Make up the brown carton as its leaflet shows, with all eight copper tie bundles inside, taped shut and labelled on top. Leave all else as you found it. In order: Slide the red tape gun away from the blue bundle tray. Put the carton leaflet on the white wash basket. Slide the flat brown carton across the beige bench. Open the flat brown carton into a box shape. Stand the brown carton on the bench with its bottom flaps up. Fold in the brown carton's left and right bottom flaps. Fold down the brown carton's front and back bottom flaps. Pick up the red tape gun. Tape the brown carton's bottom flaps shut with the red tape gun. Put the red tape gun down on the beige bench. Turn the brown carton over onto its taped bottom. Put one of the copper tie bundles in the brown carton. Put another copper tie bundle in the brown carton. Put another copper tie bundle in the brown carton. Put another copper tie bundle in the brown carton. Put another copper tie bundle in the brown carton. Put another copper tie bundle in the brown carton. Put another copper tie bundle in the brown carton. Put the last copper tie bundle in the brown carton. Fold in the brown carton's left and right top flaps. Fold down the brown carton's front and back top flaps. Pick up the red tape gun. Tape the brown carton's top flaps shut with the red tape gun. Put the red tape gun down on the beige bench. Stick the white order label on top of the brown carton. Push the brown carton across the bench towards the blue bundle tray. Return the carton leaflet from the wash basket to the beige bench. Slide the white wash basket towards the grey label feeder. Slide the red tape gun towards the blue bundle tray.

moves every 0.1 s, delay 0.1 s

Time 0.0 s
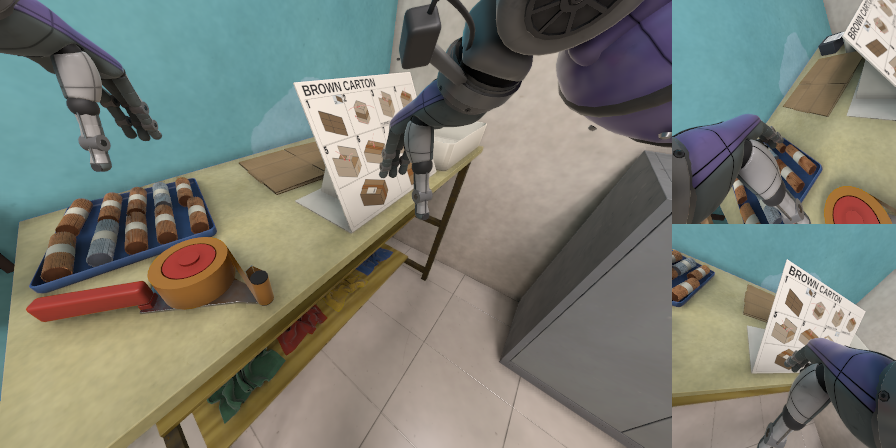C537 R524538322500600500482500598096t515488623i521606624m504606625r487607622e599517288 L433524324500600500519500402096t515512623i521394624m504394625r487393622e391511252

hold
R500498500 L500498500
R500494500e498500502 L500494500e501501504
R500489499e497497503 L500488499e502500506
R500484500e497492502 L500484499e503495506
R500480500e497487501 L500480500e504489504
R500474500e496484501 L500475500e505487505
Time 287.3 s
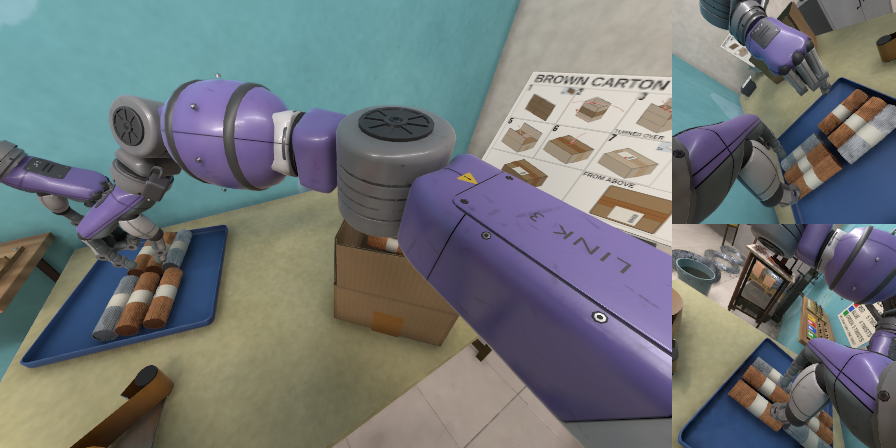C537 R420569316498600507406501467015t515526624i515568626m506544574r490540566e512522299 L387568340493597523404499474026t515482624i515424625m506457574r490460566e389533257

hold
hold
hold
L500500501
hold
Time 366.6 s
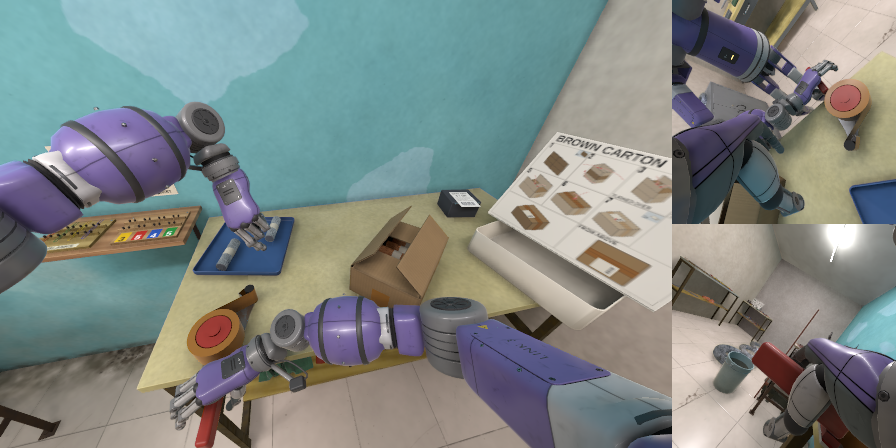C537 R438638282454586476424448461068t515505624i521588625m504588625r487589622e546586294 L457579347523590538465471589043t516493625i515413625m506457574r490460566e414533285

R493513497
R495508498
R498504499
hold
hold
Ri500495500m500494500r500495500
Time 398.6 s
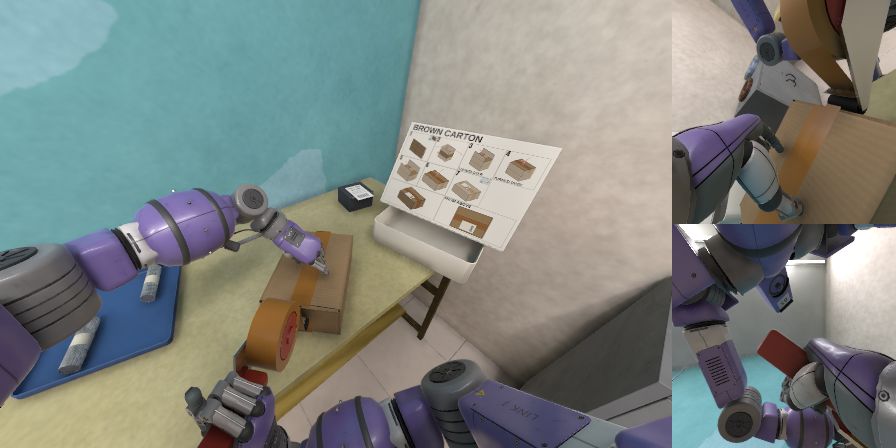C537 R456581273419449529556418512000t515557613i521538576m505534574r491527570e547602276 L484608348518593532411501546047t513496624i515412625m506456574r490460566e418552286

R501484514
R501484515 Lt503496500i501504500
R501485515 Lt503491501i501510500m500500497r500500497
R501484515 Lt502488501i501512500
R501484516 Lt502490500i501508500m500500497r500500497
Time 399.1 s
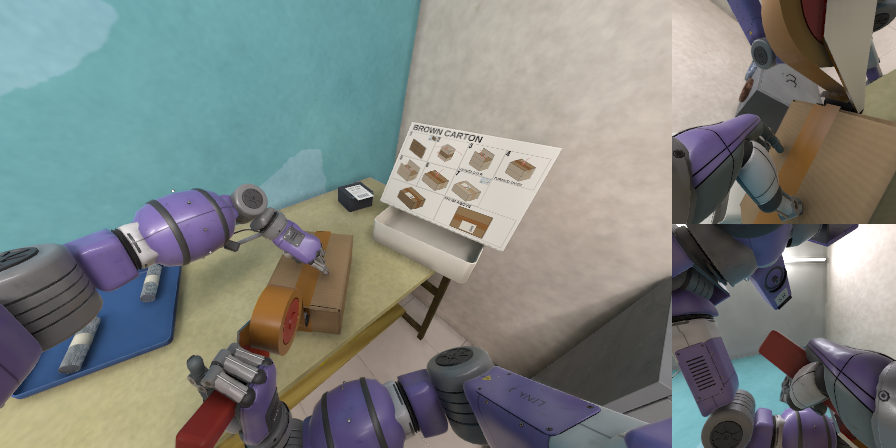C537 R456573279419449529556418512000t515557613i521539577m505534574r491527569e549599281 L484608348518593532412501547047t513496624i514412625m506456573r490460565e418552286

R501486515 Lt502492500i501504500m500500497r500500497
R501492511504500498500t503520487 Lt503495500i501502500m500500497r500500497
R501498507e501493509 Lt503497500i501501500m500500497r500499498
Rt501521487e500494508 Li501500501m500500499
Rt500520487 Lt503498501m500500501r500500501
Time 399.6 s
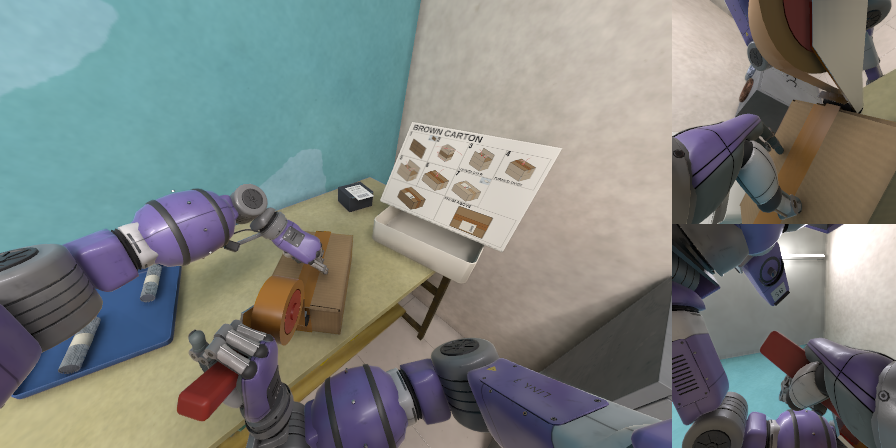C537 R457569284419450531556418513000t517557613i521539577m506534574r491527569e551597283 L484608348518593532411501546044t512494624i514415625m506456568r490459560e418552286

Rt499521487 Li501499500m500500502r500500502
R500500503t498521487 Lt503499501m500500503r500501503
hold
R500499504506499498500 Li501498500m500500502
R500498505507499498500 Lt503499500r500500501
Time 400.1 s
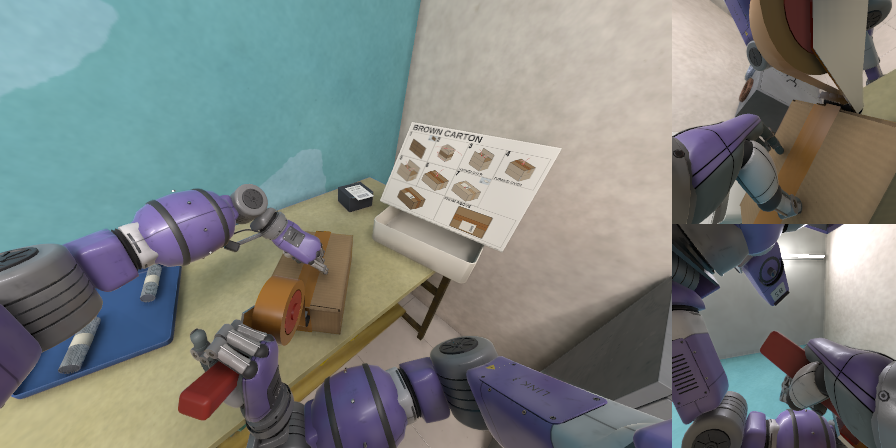C537 R457569284419450531556418513000t515557613i521539577m505534574r491527569e551597283 L484608348518593532411501546044t512494624i514415625m506456570r490459563e418552286

R500497506508500498500 Lm500500501
Lm500500501r500500501
R500500505507499498500
R501502504
hold
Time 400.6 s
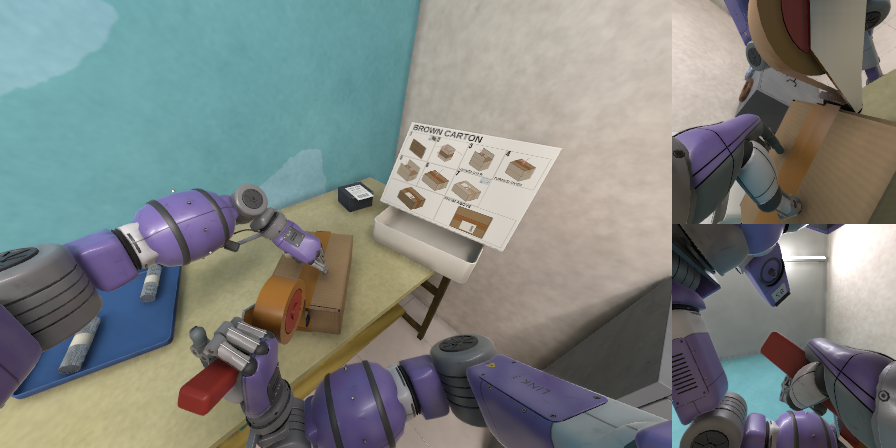C537 R457568284419449530556418511000t516556613i521539577m505534574r491527569e551596284 L484608348518593532411501546044t512494624i514414625m506456572r490460564e418552286

hold
hold
R500505505
R500510504507499498500
R500513504 Lm500500501
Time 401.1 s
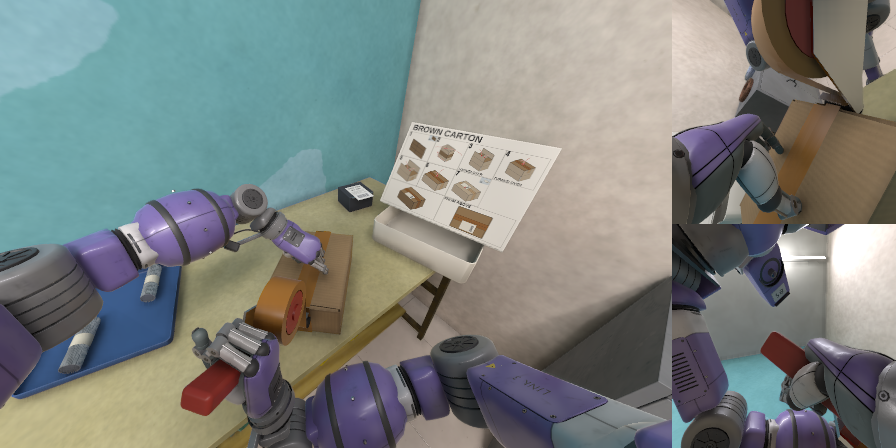C537 R457569284419449530556418511000t516556613i521539577m505534574r491527569e551597284 L484608348518593532411501546044t512494624i514414625m506456572r490460564e418552286

R500512504507499498500
R500512505
R500511505
R500507504
R500503504
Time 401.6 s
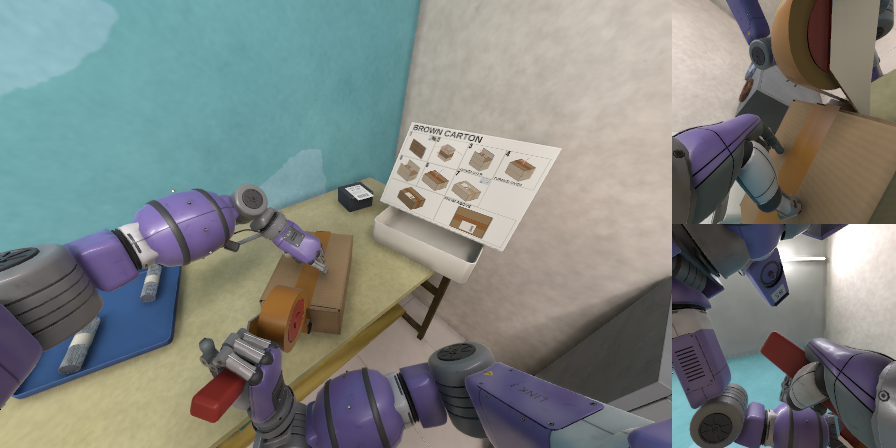C537 R457575284419450530555417511000t516556613i521539577m505534574r491527569e550598281 L484608348518593532411501546044t512494624i514414625m506456573r490460564e418552286

hold
hold
L500501502500500500500
hold
R500499504
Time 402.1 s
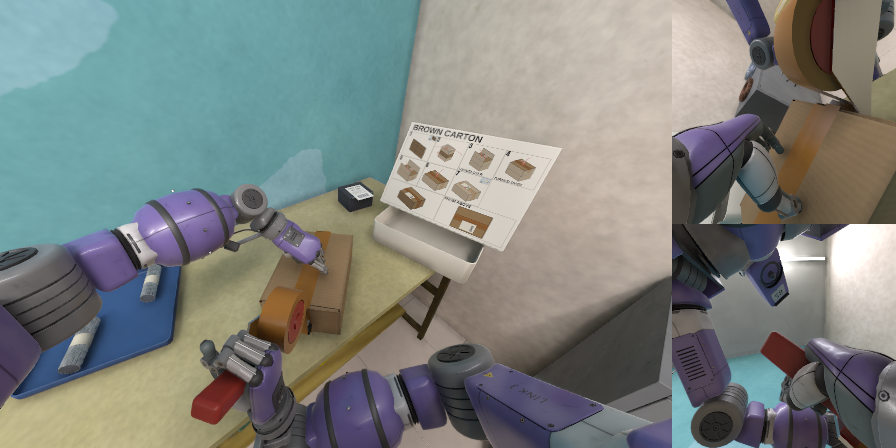C537 R457576284419450530555418511000t516556613i521539577m505534574r491527569e550598281 L484608348518593533411501546044t513494624i515414625m506456573r490460564e418552286

hold
hold
L500500501500500500500
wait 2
L500501500
hold
R499500498 Lt500501500i500499500r500500501
R497502488 Lt500502500i500498500
R496503478505499499500 Lt500503500i500497500m500500501r500500501
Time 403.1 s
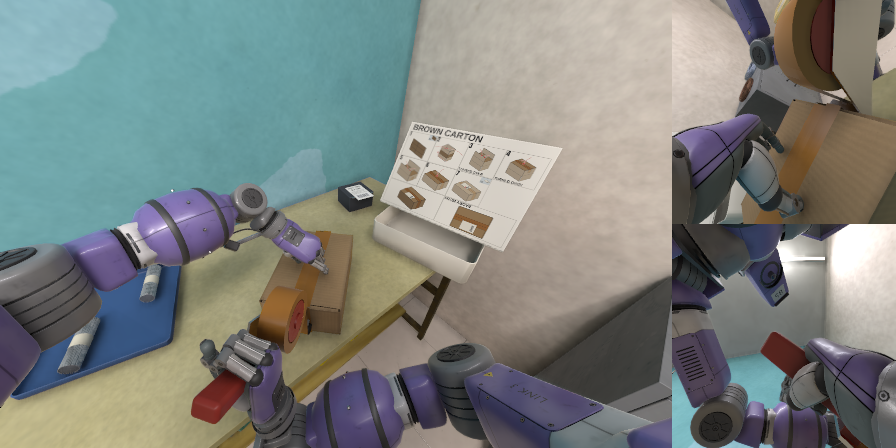C537 R457576284419449530556418511000t516556613i521539577m505534574r491527569e550599281 L484608348518593533411501546044t515494624i515413625m506456573r490460564e418552286

R495503474504499499500 Lt500504500i500497500r500500501
R496499475502499499500 Lt501504500
R497490480500499499500
R498477489497499500500e500499502 L500501500i500499500
R500462501495500500500e503495509 L500503499499500500500t501502500
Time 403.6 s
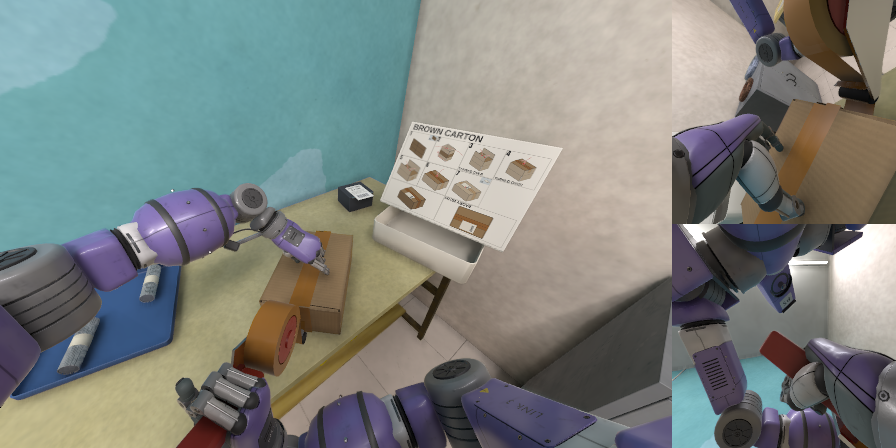C537 R455576272419449529556418511000t515556613i521539577m505534574r490527570e548602276 L484608348518593533411501546049t514497624i515409625m506457574r490460566e418552285

R503451512493500500500e506493512 L500499499498500500500
R505448521491500501500e507492511 L500488499t502501500
R506450527489499502500e504492510 L500475500
R506451528488499502500e501493509 L500467500t500499500
R505460524489500501500e499495507 L500472499
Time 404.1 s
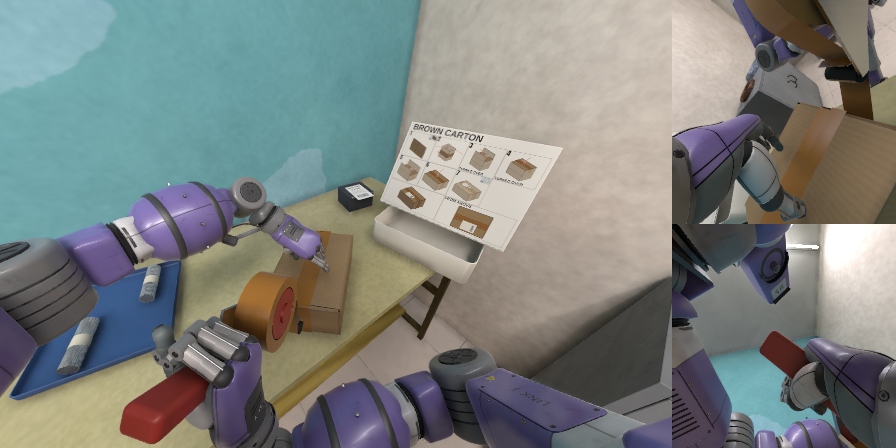C537 R456553279420452537558422524000t515556613i521539577m505534574r490527570e550599280 L484603348518593531411501546051t515499624i515409625m506457574r490460566e418549286

R503479513e499497504 L500485500
Re500499502
R500500500 L500501500
hold
R496504497503498495500 L493495498500499500500
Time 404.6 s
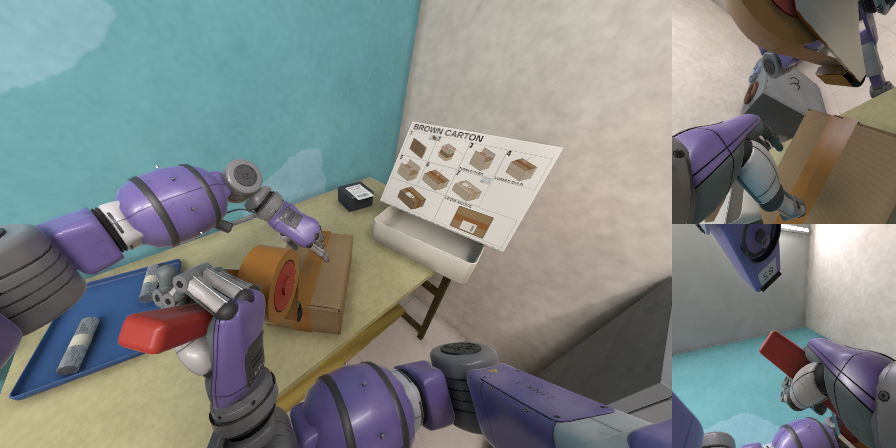C537 R458543285421455541559426532000t515556613i521539577m505534574r490528570e550598281 L484596348518593531411502546050t515498624i515409625m506457574r490460566e417546286

R489515491508494485500 L478486495500496500500
R485525485512491476500e525484516 L465478492500492500500
R485531482514489472500e528480518 L460474490500491500500
R487534482514488472500e527478518 L461475490500491500500
R490536482514488472500e524477517 L461476490500492500500
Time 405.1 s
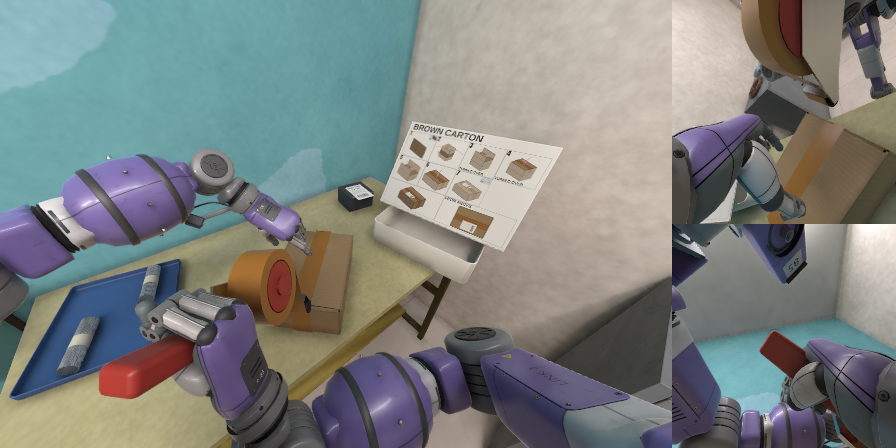C537 R453551281409470530538412527000t515556613i521539577m505534574r490528570e558593286 L474589346515593533408501540050t515498624i515409625m506456574r490460566e406542279

R492538481514487472500e521476518 L460474490500491500500
R492539481514487472500e516476517 L461475490499491500500
R493540481514486472500e511476517 L461475491499491500500
R493540481514484473500e505475517 L463476491500492500500
R493542481513483473500e498476518 L467480491500492500500
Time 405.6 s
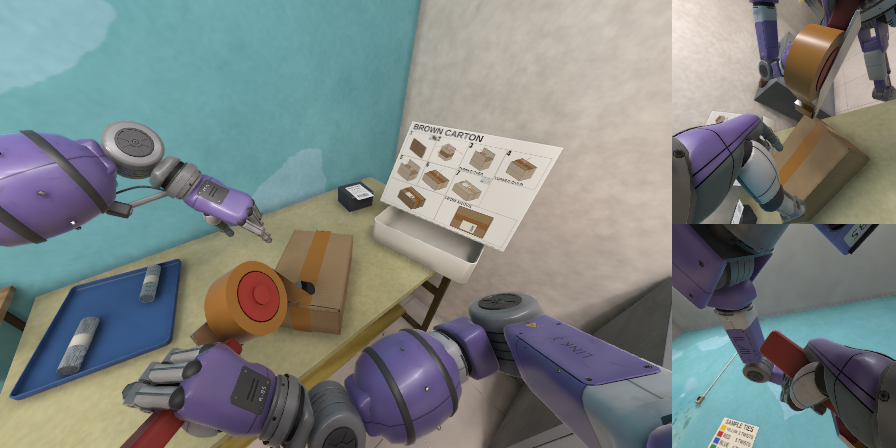C537 R447574269401516504484401506000t515556613i521539577m505534574r490528570e566582294 L452575340510593535403501523050t515498624i515409625m506456574r490460566e393536267

R493542482512482474500e490476518 L473482491500492500500
R493542481511481474500e483477518 L482488492499492500500
R492542481511480475500e474476519 L494495493500493500500
R492543480510479476500e462471521 L506504494500494500500
R492544481509478477500t504520488e443455524 L517511494500494500500
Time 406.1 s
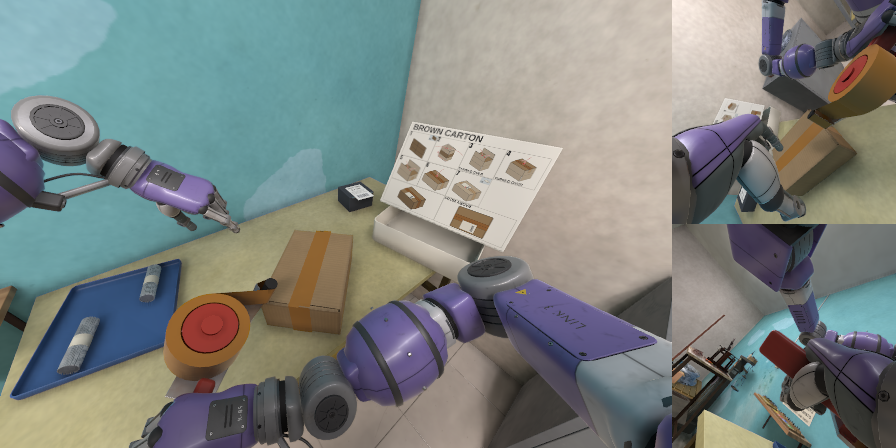C537 R444597258420557481447418477000t515557613i521539577m505534574r490528570e560572303 L440567336505593536400502510050t515498624i515409625m506456574r490460566e386532258

R492545482508478477500e424440520 L527516495500495500500
R491545482507477478500e411438506 L536522496500495500500
R493537485505480481500t501520488e422455493 L533520497
R497519492504489489500e458478492 L519511497500498500500
R500504498t500520487e488493497 L506503499
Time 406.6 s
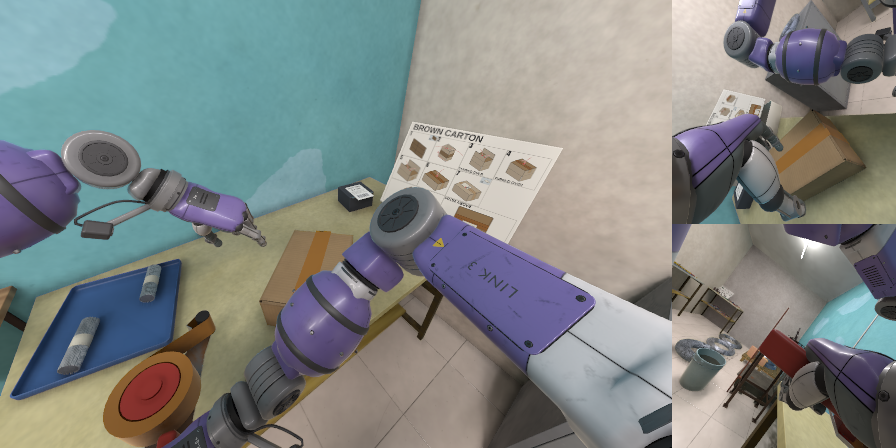C537 R441621248457583464436444447000t516556614i521539577m505534574r490528571e524547308 L453576334501593536400501501050t515498624i515409625m506456574r490460566e387534260

R501498500502500500500
hold
hold
hold
hold
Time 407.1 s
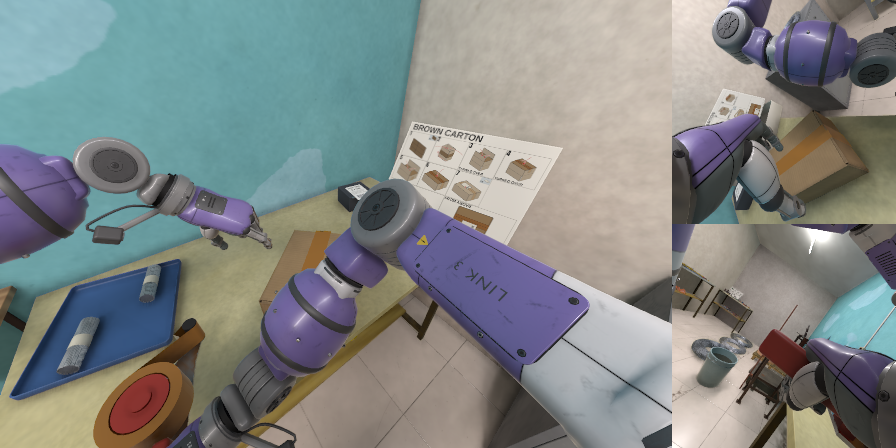C537 R441622247462585464436447444000t516557613i521539577m505534574r490528571e520545307 L455576334501593536400501500050t515498624i515409625m506456574r490460566e387534260

R500498500
hold
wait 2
R500511501e504516499
R499523500e506529497
R500531500502500501500e506535494
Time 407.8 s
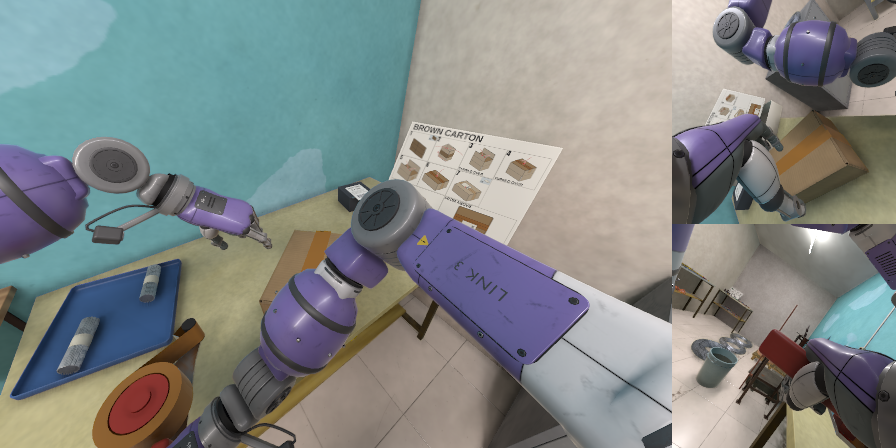C537 R441623247461585464436447444000t516557613i521539577m505534574r490528571e520546307 L455576334501593536400501500050t515498624i515409625m506456574r490460566e387534260

R499530500e505533493
R500530500e504531492
R500529500e504530491
R500517501e503518494
R500506500e502508497
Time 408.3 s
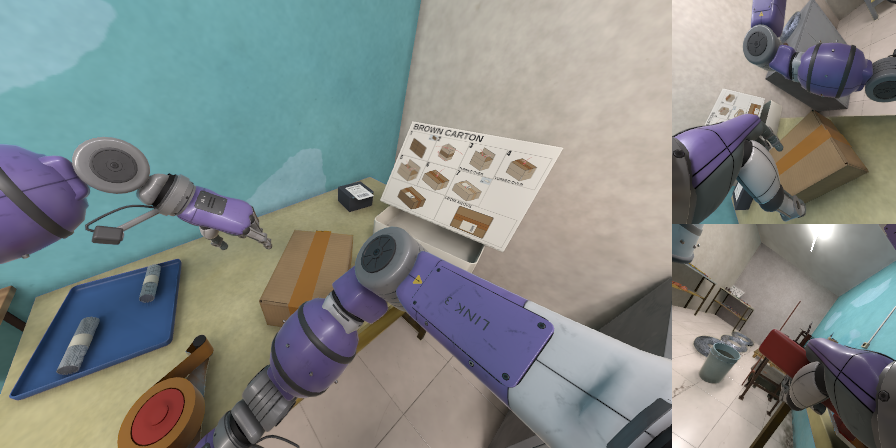C537 R441639247461585464436447444000t516557613i521539577m505534574r490528571e522563304 L455576333501593536400501500050t515498624i515409625m506456574r490460566e387534260

Re501501500
hold
hold
R500499500502500501500
R501501501
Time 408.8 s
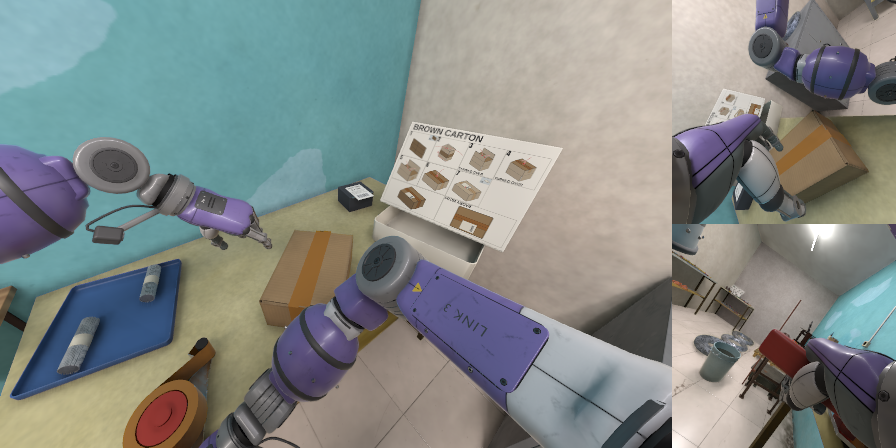C537 R441641247461585464436447444000t516557613i521539577m505534574r490528571e522565303 L455577334501593536400501500050t515498624i515409625m506456574r490460566e387534260

R501503501502500501500
R502504502
R502504502503500501500e505507499
R502505502e506508499
R501505501e505508498
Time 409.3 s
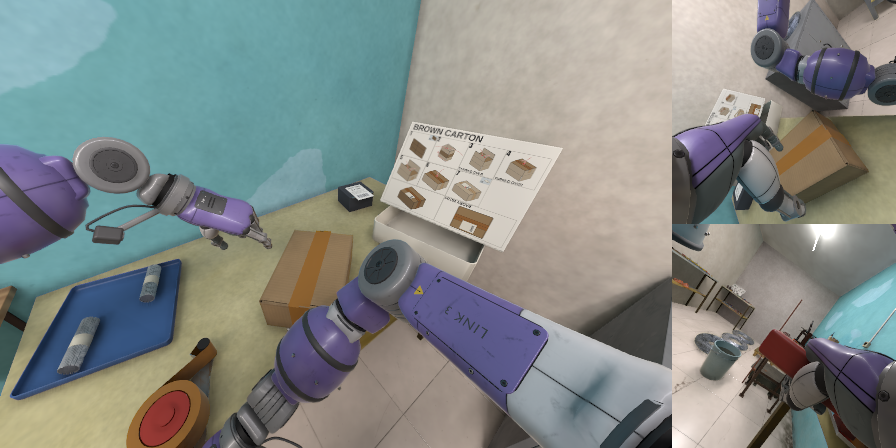C537 R441643247461585466436448443000t516557613i521539577m505534574r490528571e523566303 L455577334501593536400501500050t515498624i515409625m506456574r490460566e387534260

R500499500e499499500
Re499497501
R500498500
hold
hold
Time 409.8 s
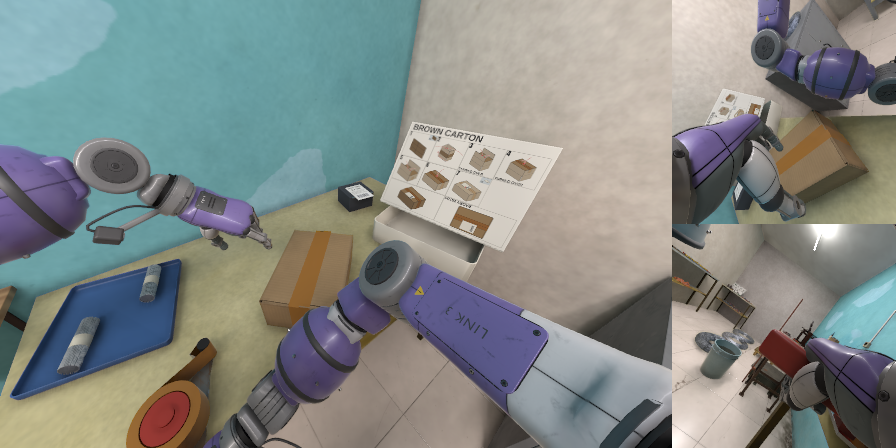C537 R441643247461585466436448443000t516557613i521539577m505534574r490528571e524566302 L455577334501593536400501500050t515498624i515409625m506456574r490460566e387534260

hold
R500500500500500500500t502512494i500498497m500500497r500500497
Rt500503498i500499499m500500499r500500499
Rt500499500i500499500m500501500r500501500
Rt499500500i500501500m500501500r500501501
Rt499500499i500501500m500502500r500502500
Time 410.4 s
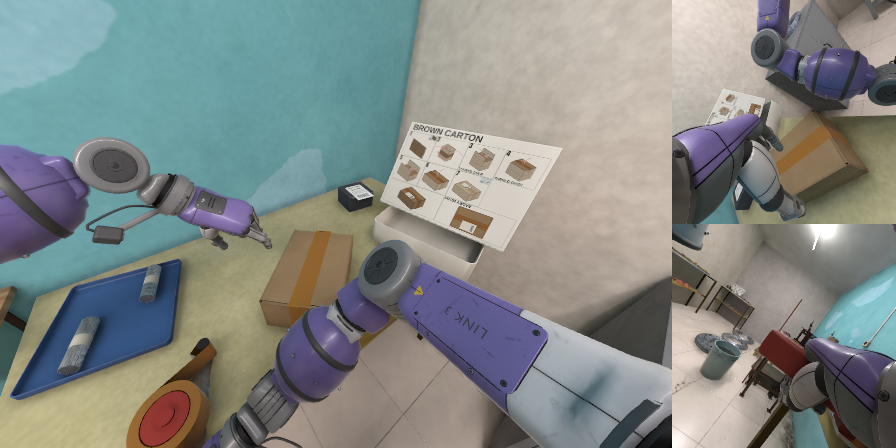C537 R441643247461585465436448444000t516554614i521539577m505534575r490528572e523566303 L455577334501593536400501500050t515498624i515409625m506456574r490460566e387534260

Rt499500500i500502501m500502501r499502500
Rt499486505i500509525m500511523r499515527
Rt499470510i501529543m500531542r498537544
R500501500t498451508i501551540m499549542r497553541
Rt501465505i500542521m499542524r498542521
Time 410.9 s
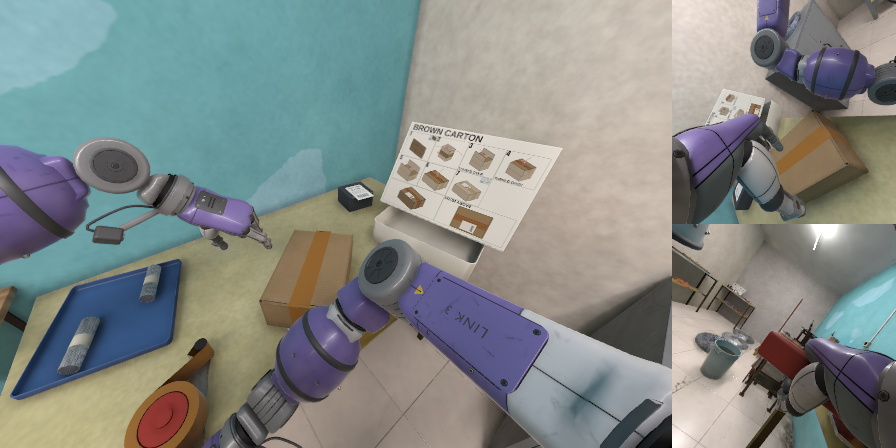C537 R441643247461585466436448443000t515545618i521543595m505539591r491536590e523566303 L455577334501593536400501500050t515498624i515409625m506456574r490460566e387534260

R502497501t500472500i500529505m499529507r501528507
R505490504t501480498i499518499m500520502r500524502e511496506
R508482508i500510499m500516500r500519500e516491509
R510479509t500492499i500505499m500512500e516486510
R510476509t500497499i500504499m500508500r500506499e513480511
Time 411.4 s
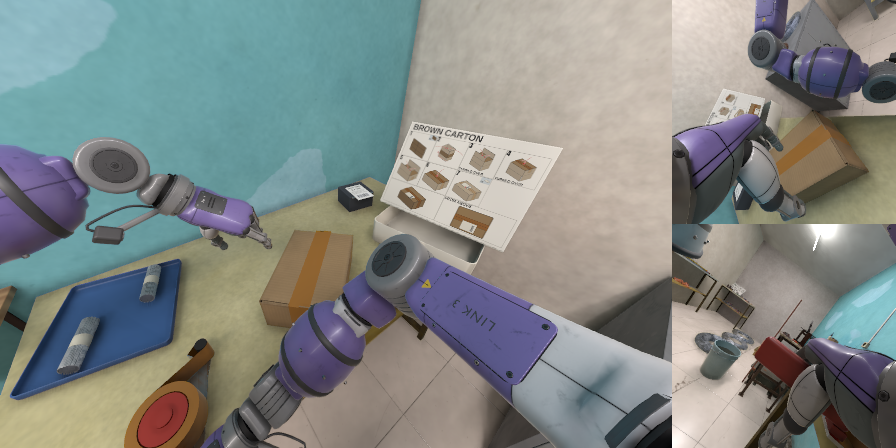C537 R443639249461585466436448443094t515491624i521601625m504598625r488601623e527564305 L455577334501593536400501500050t515498624i515409625m506456574r490460566e387534260

R510473508t500499500
R509469509
R510465509
R510461509
R510455509
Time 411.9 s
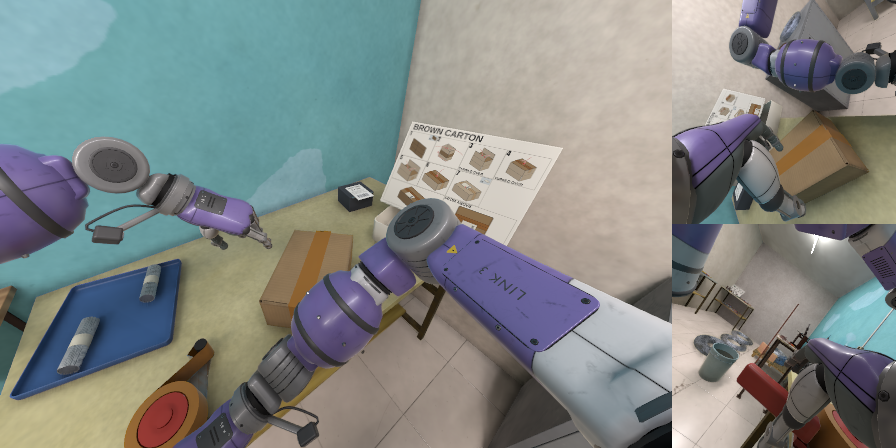C537 R448624253460585466436448443096t515488623i521605624m504606625r488606622e534552310 L455576334501593536400501500050t515498624i515409625m506456574r490460566e387534260

R509461508
R505479504499500499500
hold
hold
hold
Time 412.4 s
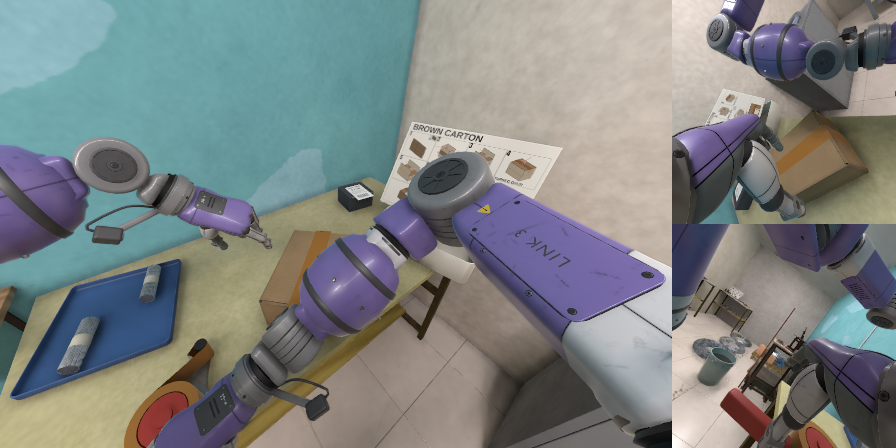C537 R452610256461586466436448444096t515488623i521605624m504606625r488607622e538538313 L455577334501593536400501500050t515498624i515409625m506456574r490460566e387534260

hold
hold
hold
R500501500
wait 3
Rm500499500
Ri499501500m500486500r500494501
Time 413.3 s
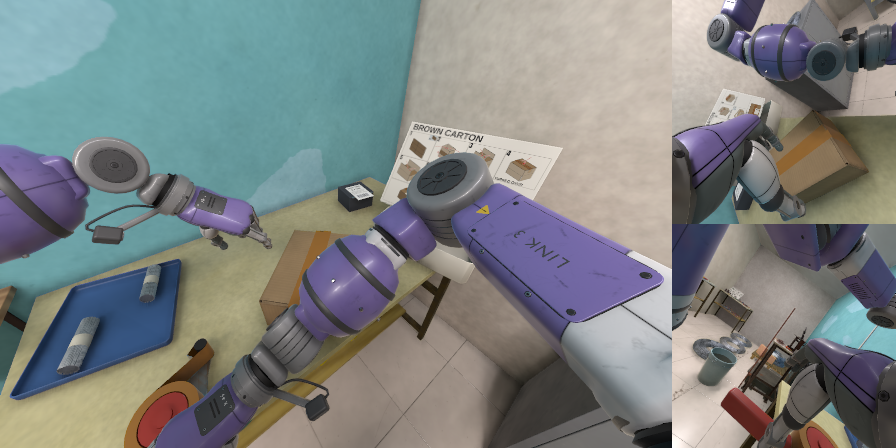C537 R452610256461585466436448444096t515488623i521605624m504606625r488607622e538539313 L455576334501593536400501500050t515498624i515409625m506456574r490460566e387534260

Ri497501500m500460489r500470498
Ri495500500m501445466r501440475
Rm502456453r502444449
Ri497500500m502480463r499470450
Rm501495483r501494471
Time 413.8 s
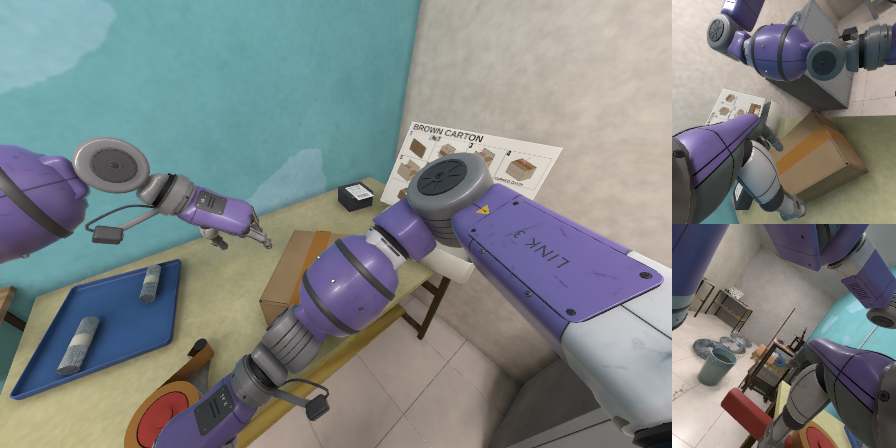C537 R452610256461585466436448444074t515488623i517605624m505548593r489546596e538539313 L455576334501593536400501500050t515498624i515409625m506456574r490460566e387534260

Rm500499494
Rr501500497
Rm500500499 B500499501
B502496504
B505491508
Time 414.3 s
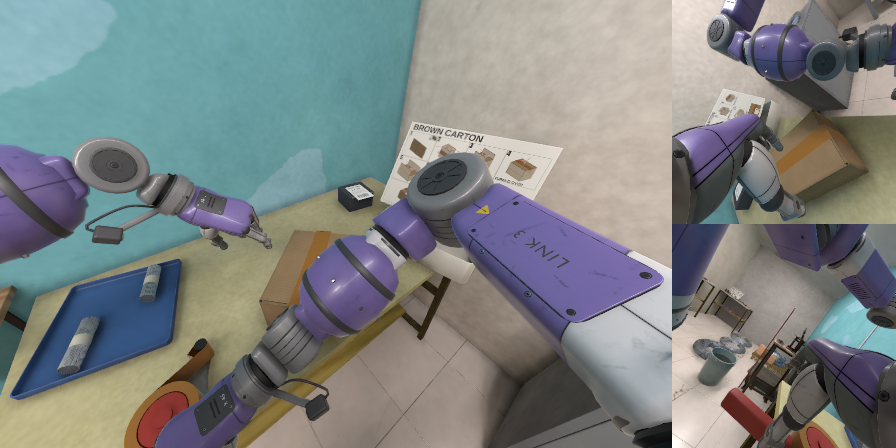C537 R452610256461585466436448444072t515488623i515606624m506543574r490540566e538539313 L455576334501593536400501500050t515498624i515409625m506456574r490460566e387534260

B508485513
B510480517
B512475521
B514471525
B516468529
